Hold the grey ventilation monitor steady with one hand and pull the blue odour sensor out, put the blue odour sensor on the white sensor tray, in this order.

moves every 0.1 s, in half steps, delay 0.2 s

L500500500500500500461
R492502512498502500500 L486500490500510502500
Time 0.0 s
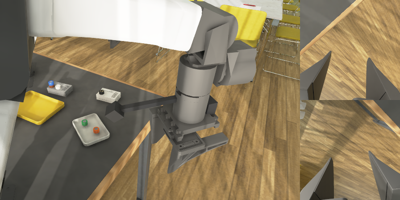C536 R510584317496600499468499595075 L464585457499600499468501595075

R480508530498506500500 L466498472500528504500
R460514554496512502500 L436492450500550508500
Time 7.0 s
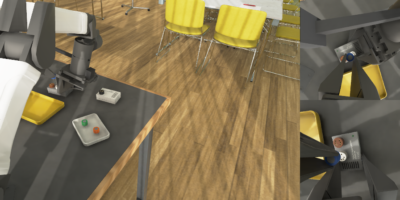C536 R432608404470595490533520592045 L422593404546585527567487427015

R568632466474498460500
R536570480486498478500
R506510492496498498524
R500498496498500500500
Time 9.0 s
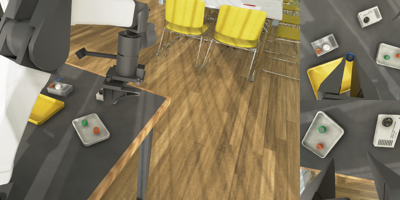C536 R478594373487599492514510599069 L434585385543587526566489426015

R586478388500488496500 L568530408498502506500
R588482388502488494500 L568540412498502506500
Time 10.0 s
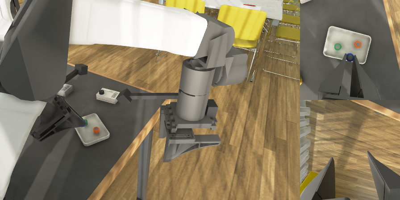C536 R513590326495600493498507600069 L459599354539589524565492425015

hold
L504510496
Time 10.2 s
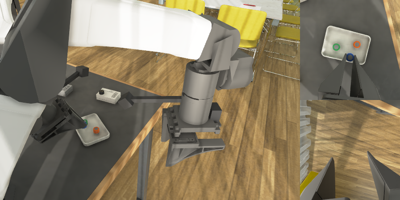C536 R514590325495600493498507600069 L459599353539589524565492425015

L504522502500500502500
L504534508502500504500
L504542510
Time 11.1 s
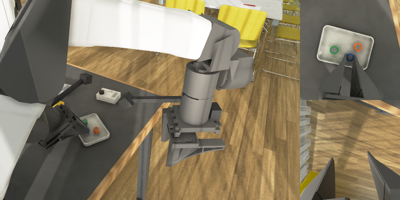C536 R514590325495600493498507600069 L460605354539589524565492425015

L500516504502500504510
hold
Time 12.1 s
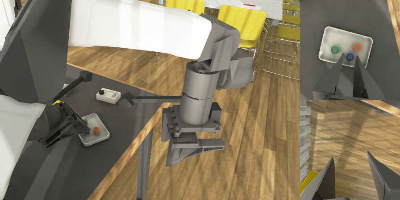C536 R514590325495600493498507600069 L460603354538589525565493424025

L490398488488502504534
L486418488490502506500
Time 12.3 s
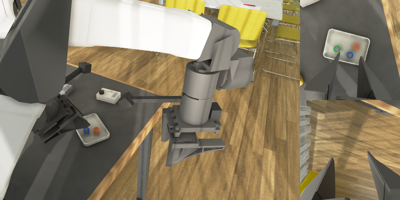C536 R514590325495600493498507600069 L460594354537590525565494425049

L488442492492502506500
L490464494
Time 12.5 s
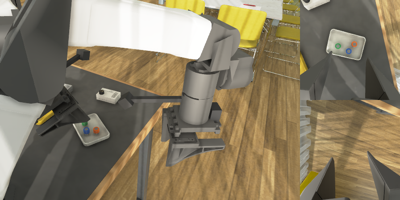C536 R514590325495600493498507600069 L459587353536591522565493425075

hold
hold
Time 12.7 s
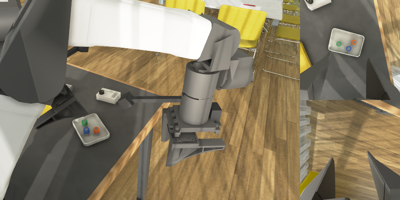C536 R514590325495600493498507600069 L458583353534592521565493425075

hold
hold
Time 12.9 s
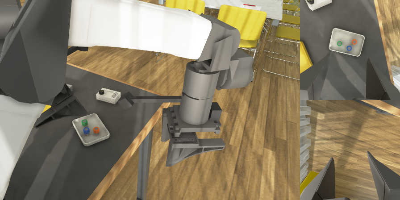C536 R514590325495600493498507600069 L458582353534592521565493425075

L496486496
hold
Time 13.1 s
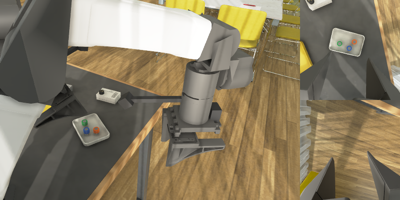C536 R514590325495600493498507600069 L458582353534592521565493425075

hold
hold
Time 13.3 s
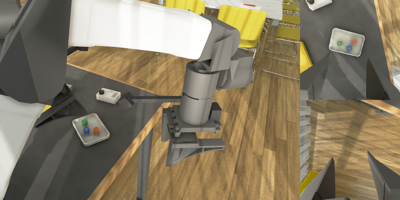C536 R514590325495600493498507600069 L458582353534592521565493425075

hold
hold
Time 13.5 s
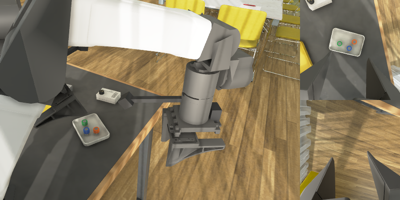C536 R514590325495600493498507600069 L458582353534592521565493425075

done
